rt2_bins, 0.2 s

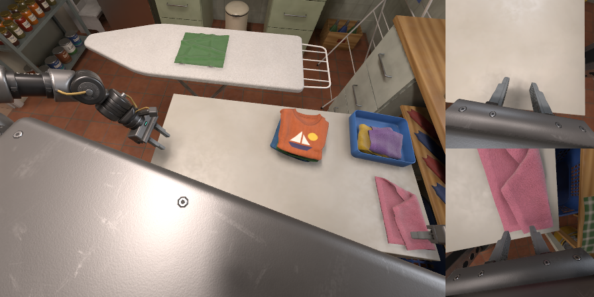R 350 -561 866, 4 1 -100, 23 -97 0, 40. L 348 354 889, 7 -50 -86, -99 -15 0, 43. Base. Camera 108 23 1528, 41 16 -90, 36 -93 0

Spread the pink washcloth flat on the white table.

0 117 125 123 127 133 119 161 128 128 128 128 128 128 154 128 128 128
